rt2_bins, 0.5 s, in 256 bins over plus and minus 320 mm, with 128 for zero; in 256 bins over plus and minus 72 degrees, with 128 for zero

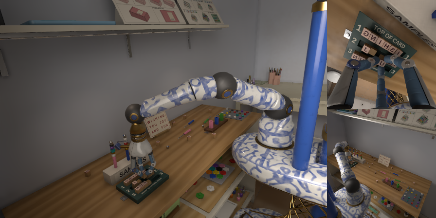R 420 495 58, 2 -1 -100, 1 -100 1, 15, tips 0 -14 145, 15 7 146, -14 7 146. Base. Camera -116 929 546, 64 -70 -32, -76 -65 -9

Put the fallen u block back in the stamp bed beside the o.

0 128 128 127 128 128 128 255 128 128 128 128 128 128 128 128 128 128 128 128
